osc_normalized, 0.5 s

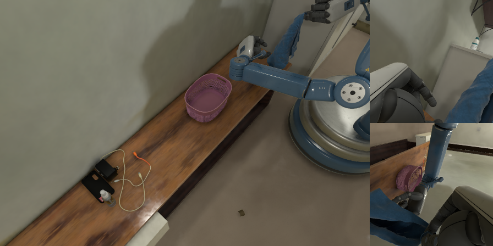R 335 336 361, 81 31 -50, -37 93 -1, 0, tips 22 55 178, 23 75 179, 9 64 89, -15 61 80, -31 59 72. L 386 463 180, -3 -88 -48, -95 16 -25, 14, tips 21 -41 176, 25 -91 178, 6 -62 106, -14 -57 93, -30 -55 85. Camera -334 1273 1038, 49 -24 -84, -45 -89 -1

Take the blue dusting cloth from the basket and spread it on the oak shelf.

[0.000, 0.000, 0.000, 0.000, 0.000, 0.000, 1.00, 0.000, 0.000, 0.000, 0.000, 0.000, 0.000, 0.000, 0.000, 0.000, 0.000, 0.000, 0.000, 0.000, 0.000, 0.000, 0.000, 0.000, 0.000, 0.000, 0.000, 0.000, 0.79, 0.000, 0.000, 0.000, 0.008, 0.001, 0.000, -0.006, -0.002, 0.002, 0.000, 0.000, 0.000, 0.000, 0.000, 0.000]
